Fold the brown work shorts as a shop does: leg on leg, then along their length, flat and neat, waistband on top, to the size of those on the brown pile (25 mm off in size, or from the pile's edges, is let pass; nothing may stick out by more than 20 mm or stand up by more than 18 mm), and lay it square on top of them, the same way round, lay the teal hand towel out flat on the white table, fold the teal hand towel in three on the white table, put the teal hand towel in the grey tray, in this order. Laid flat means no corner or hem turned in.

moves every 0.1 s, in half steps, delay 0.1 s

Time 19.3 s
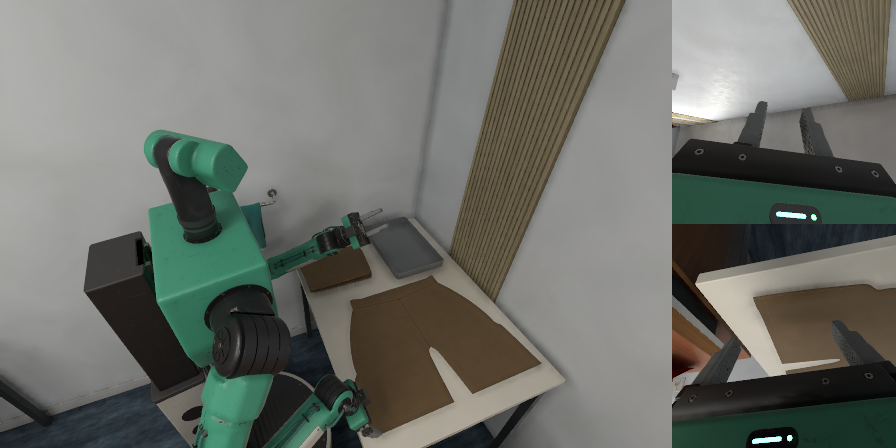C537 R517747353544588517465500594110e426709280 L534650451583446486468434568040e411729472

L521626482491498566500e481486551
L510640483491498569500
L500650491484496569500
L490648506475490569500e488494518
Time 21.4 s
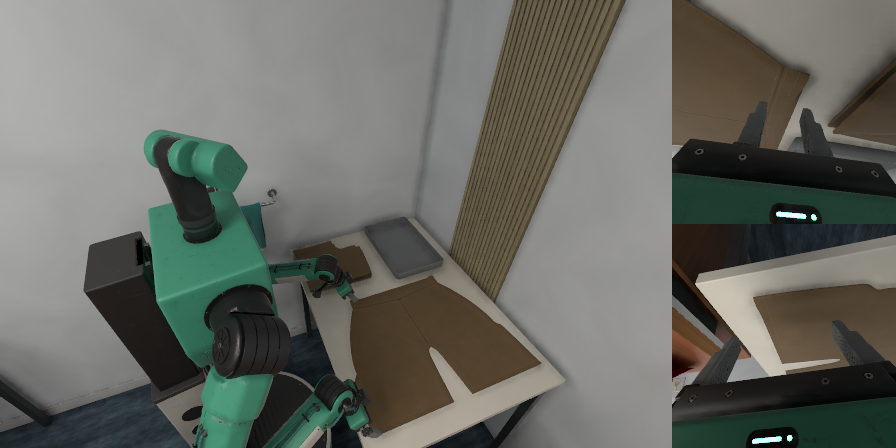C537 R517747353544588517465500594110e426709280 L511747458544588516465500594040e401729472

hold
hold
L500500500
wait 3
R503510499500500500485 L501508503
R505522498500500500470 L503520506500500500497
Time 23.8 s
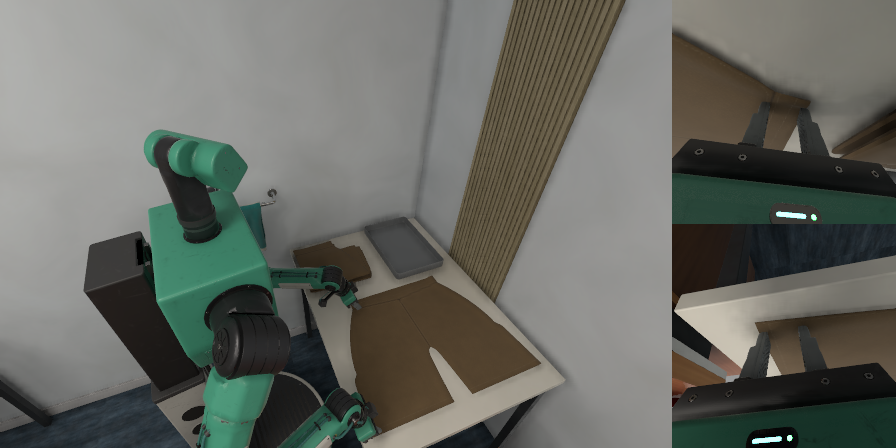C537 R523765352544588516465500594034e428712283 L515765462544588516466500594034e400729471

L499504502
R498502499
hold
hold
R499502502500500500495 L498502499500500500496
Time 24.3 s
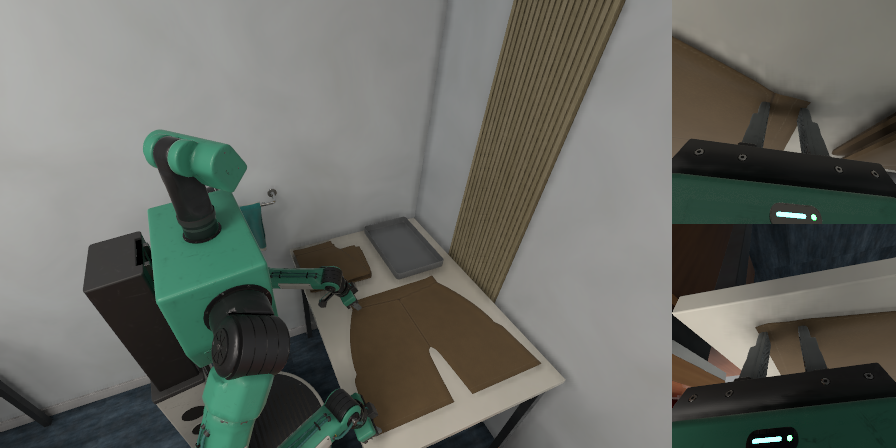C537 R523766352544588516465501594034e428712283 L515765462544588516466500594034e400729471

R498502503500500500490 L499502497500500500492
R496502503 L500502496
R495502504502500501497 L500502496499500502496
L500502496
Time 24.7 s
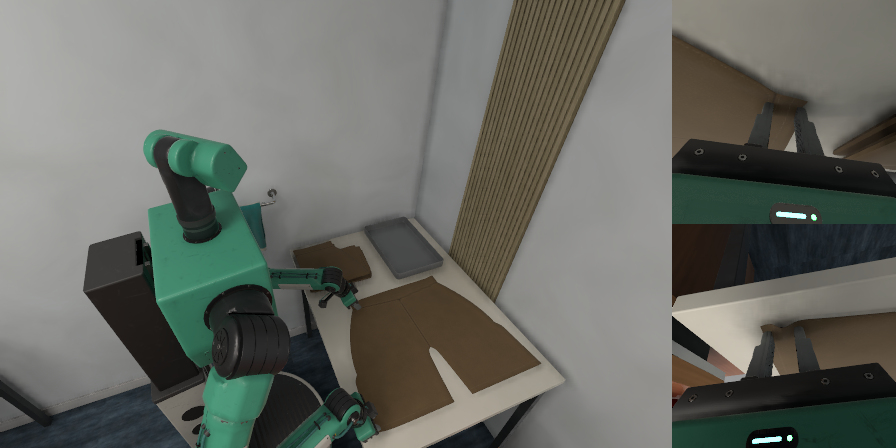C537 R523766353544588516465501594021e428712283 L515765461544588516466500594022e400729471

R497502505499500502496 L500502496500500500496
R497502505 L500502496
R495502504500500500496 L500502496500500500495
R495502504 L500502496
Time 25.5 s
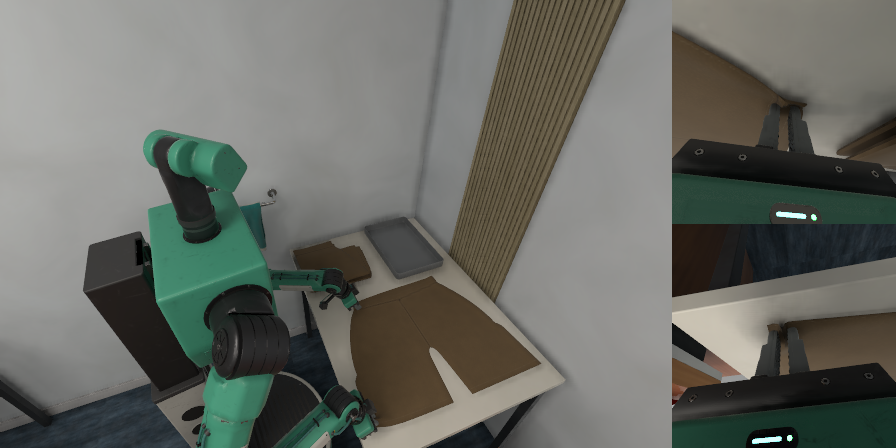C537 R522766355544588516465501594005e428713285 L516765459544588516466500594007e401730470

R495502504 L499502497
R496502503 L499502497
hold
R498502499499500502490
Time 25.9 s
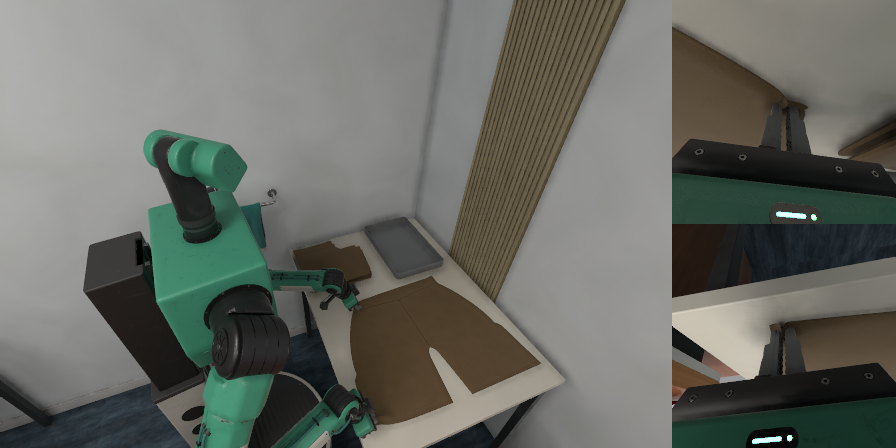C537 R522766355544588516465500594004e428713285 L516765459544588516466500594007e402730469

hold
hold
R500488500 L498494499
R502474501 L498486499499500502500
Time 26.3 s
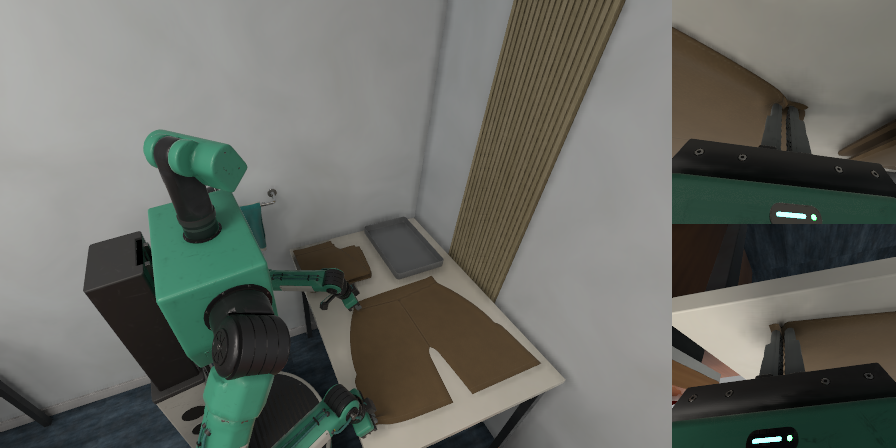C537 R522765355544588516465500594003e428713285 L516765459544588516466500594007e402730469

R502462501 L500480500
R502460501 L502476501498500503500
R502456501 L502472501
R503454502 L502472501498500503500
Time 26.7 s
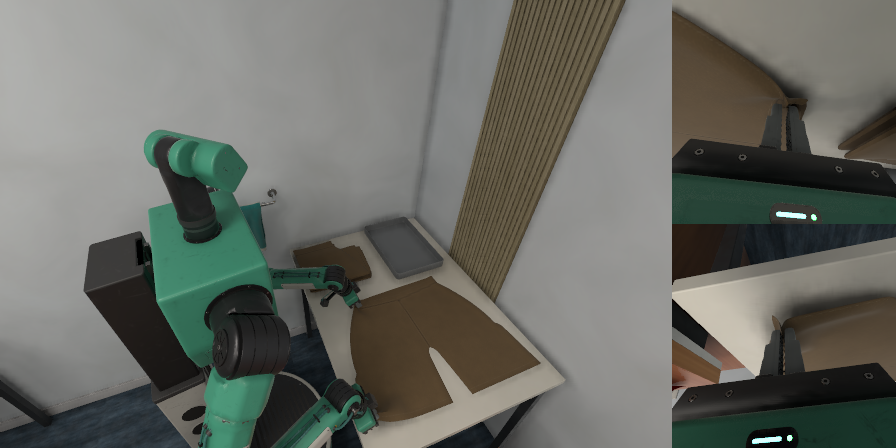C537 R523758356544589516465500594003e429713284 L517761459542589515466500594007e404730470

R507454504 L502472501500500504500
R509454505 L503472502500500504500
R510454503 L505472503498500503500
R510456503 L505472503498500503500
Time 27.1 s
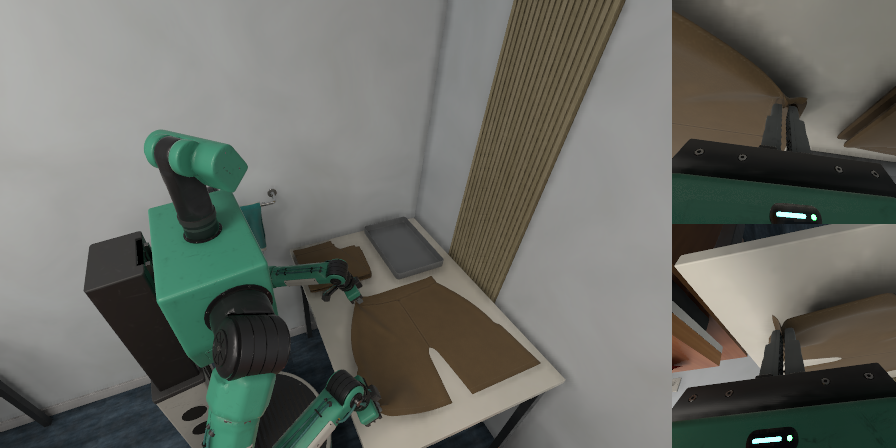C537 R524748356544589516465500594003e433714285 L518755459539591515466500594007e407729470

R513456505 L505474503
R513460505 L507476504499500502500
R510466506 L507478504498500503500
R509472505 L505482503
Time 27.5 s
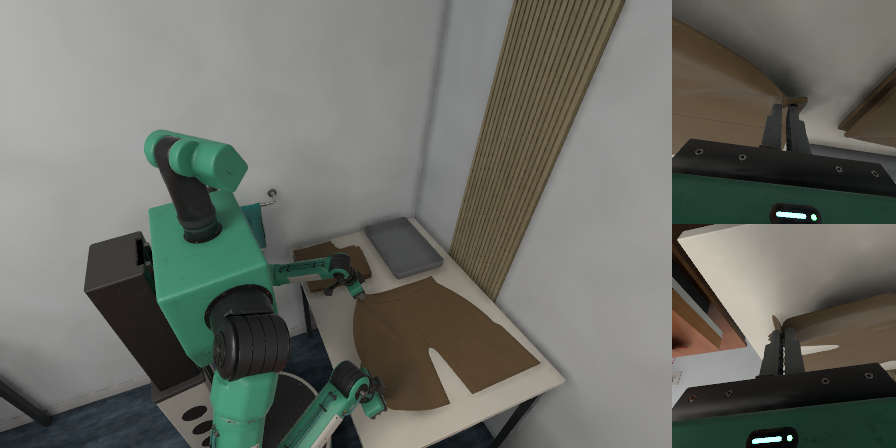C537 R527739357543589516465500594003e439717286 L519750460537592514466500594007e412729470

R506482501 L502490501
hold
hold
hold
hold
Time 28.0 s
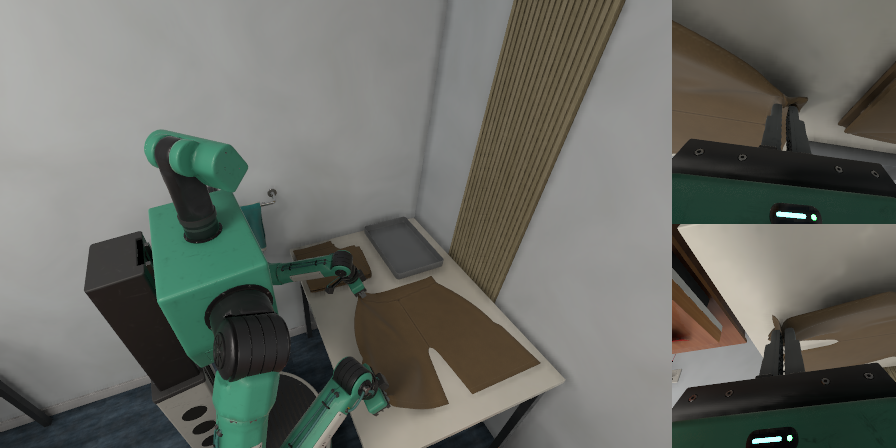C537 R529736358544589516465500594003e442718287 L520748460537592513466500594007e414728471

hold
R497498501
L497500501
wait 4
R505484503 L501492503501500503500
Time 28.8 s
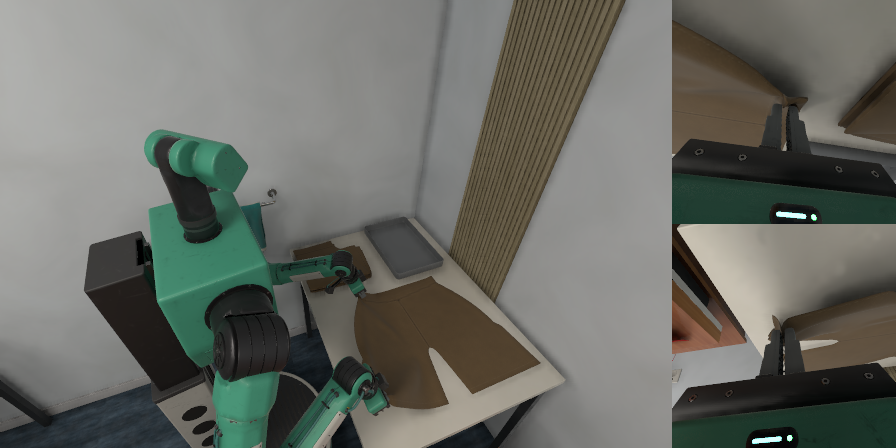C537 R529736358544589516465500594003e442718287 L520748460537592513466500594007e414729471

R513468505 L503486502500500504500
R519458506 L508482502498500503500
R525454509499500502500 L507480504498500503500
R528452511 L509478505497500505500
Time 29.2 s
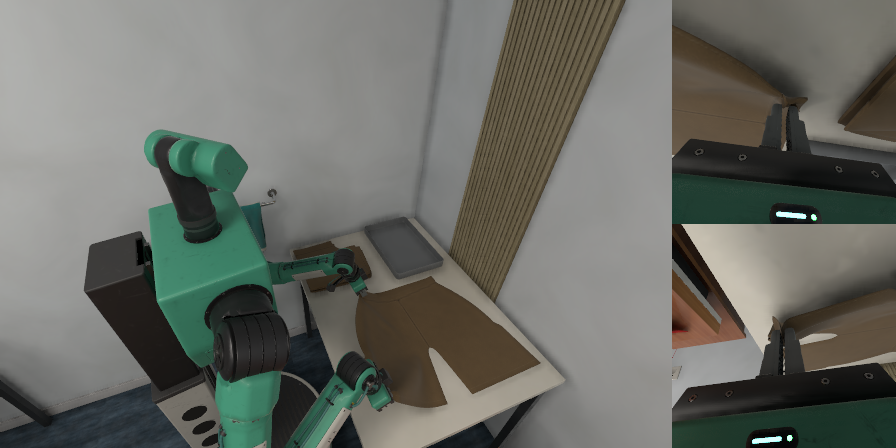C537 R531731359544589516465500594003e448720289 L521746460534593513465500594007e417728471

R533452511499500502500 L510478503497500505500
R536450513498502503500 L513478505499500506500
R538450514 L512478507499500506500
R541450516497500501500 L512476507497500505500
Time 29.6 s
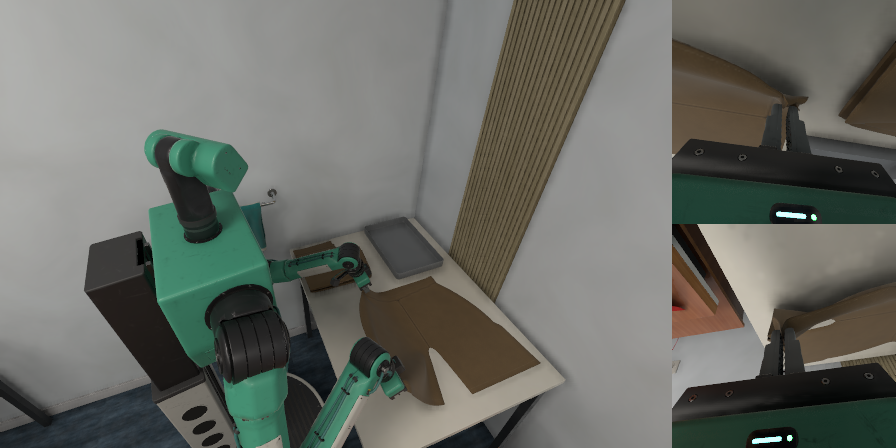C537 R539720362542590515466500594003e465724296 L524742461530595512465500594007e423727471

R546452516 L513478505497500505500
R548456517499500502500e589488529 L515478506499500506500
R548460520e597472506 L515480506499500506500
R549462518499500502500e597460486 L515480506497500505500
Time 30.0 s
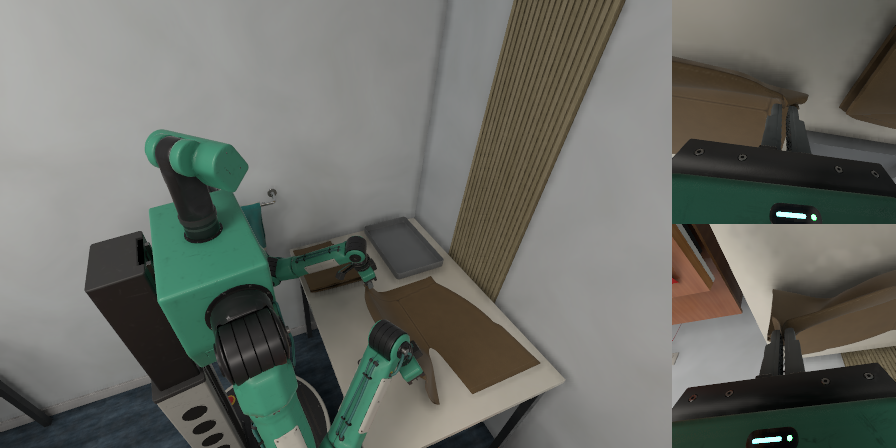C537 R549710365540590514465500594003e484723304 L527737463526596510465500594007e430725471

R548466517e591452480 L515482506497500505500
R546470516501500503500e578454484 L515482506497500505500
R541474516e567458491 L512486507499500506500
R540478515e558460491 L510486506500500504500
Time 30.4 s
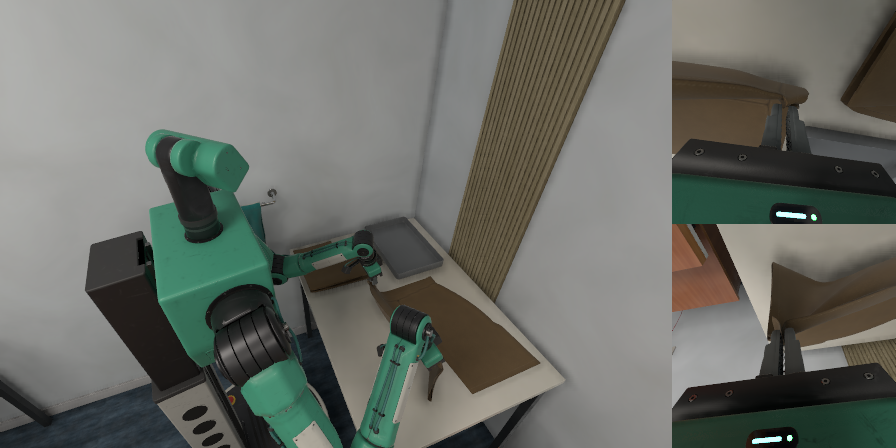C537 R560704369539591514465500594003e503714301 L531734464522597508465500594007e436722472

R533484514500500500500e549464491 L509490505498500503500
R518488508e528476495 L505492503
hold
hold
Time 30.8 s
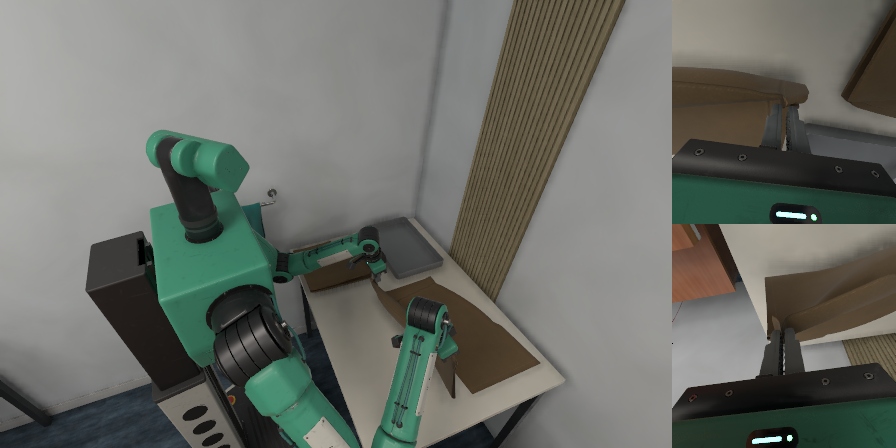C537 R568700372538592514465500594003e513706299 L534732465519598507465500594007e441720472

hold
hold
hold
hold
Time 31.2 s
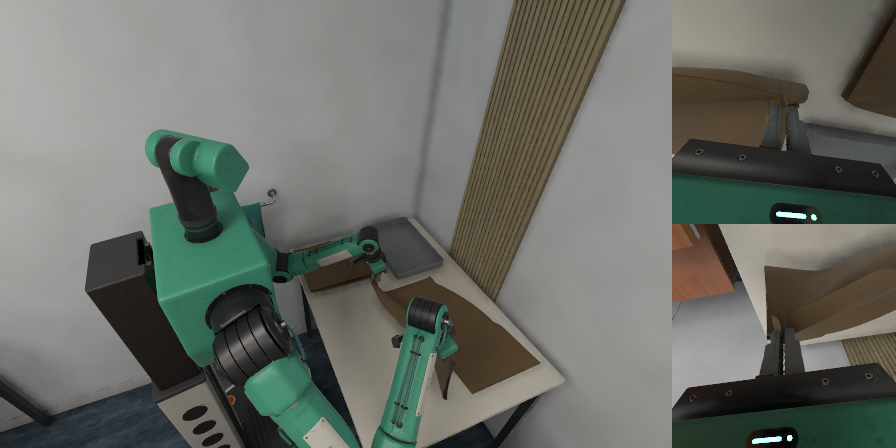C537 R568700372538591514465500594003e513706299 L534732465519598507465500594007e440720472

hold
B502500500
B510499500
B522497500
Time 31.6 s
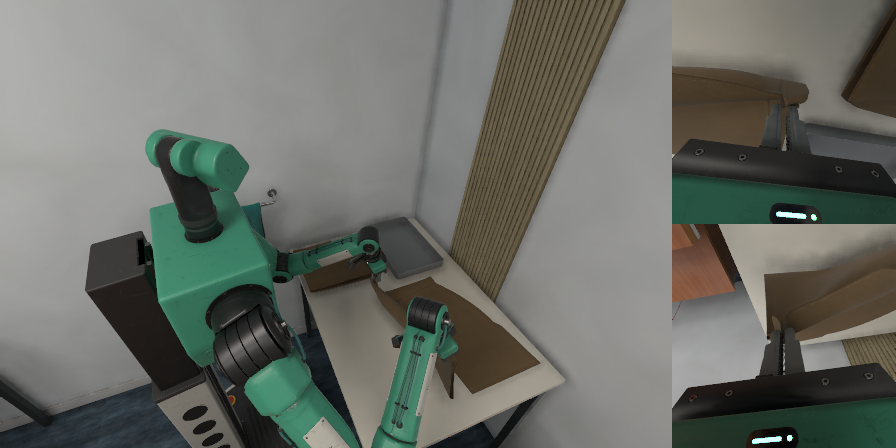C537 R568700372538591514465500594003e513706299 L534732465519598507465500594007e441720472

B534496500
B543495500
B549494500
B553493500
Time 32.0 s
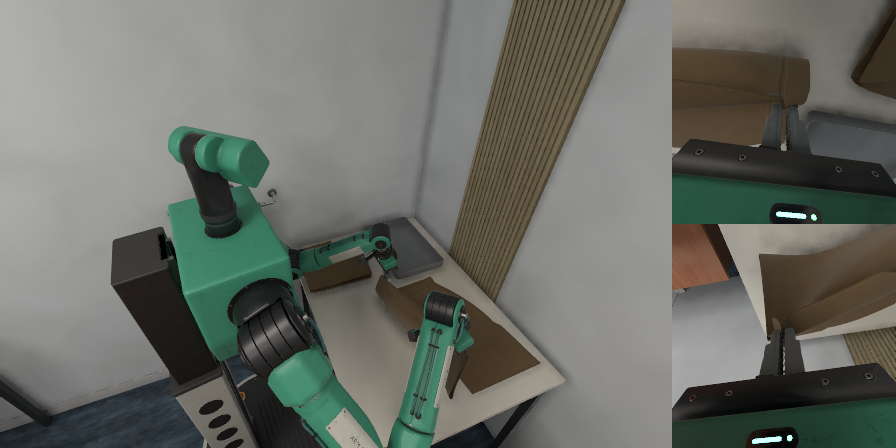C537 R581700377538591514465500594003e526706304 L547732470519598507465500594007e454720477

B554493500
B552494500
B546495500
B538495500
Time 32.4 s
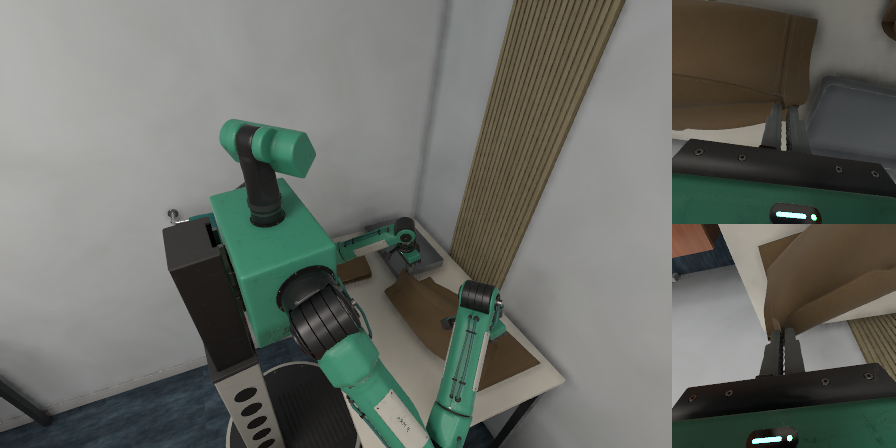C537 R603700385538591514465500594003e548706312 L569732478519598507465500594007e475720485

B529496500
B517498500
hold
hold
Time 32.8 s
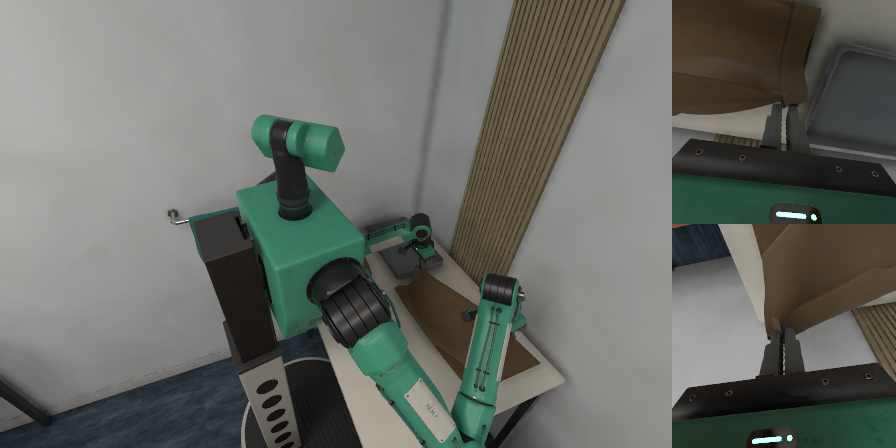C537 R615701390538592514465500594003e560706316 L581732483519598507465500594007e487720490

hold
hold
hold
L499500502
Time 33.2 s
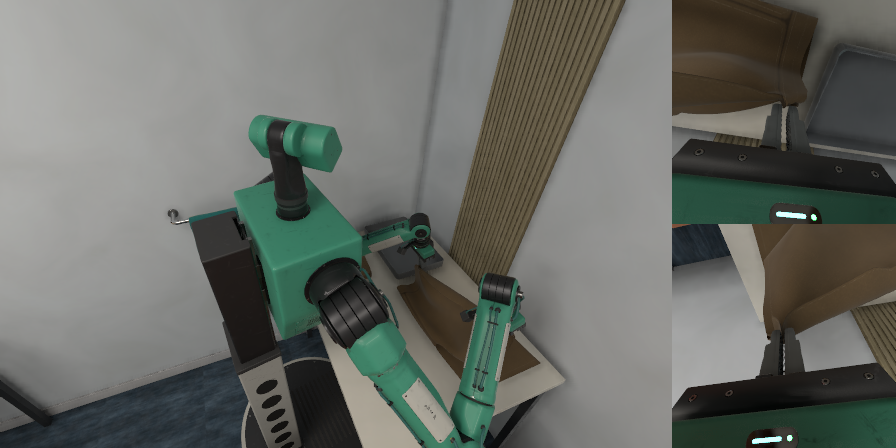C537 R614700390538591514465500594003e560706316 L580732482519598507465500594007e488720490

R496496500
hold
hold
hold
